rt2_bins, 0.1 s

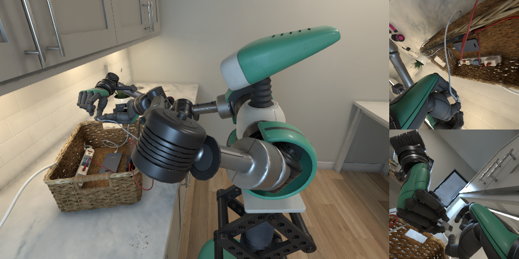R 585 20 1185, 4 71 -70, -10 70 71, 17, tips 17 25 107, 17 69 108, 6 44 74, -10 40 66, -21 39 59. L 551 11 1183, 98 18 -4, -11 76 64, 2, tips 15 -35 124, 16 -59 125, 7 -45 63, -10 -43 56, -22 -42 51. Base. Camera 202 648 1494, 6 -88 -47, -100 -7 1

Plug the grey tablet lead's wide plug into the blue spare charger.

0 135 129 129 128 128 128 211 128 128 128 128 128 128 128 128 128 128 128 128 128 128 128 128 128 128 128 128 128 255 128 128 128 128 128 128 128 128 128 128 128 128 128 128 128 128 128 128
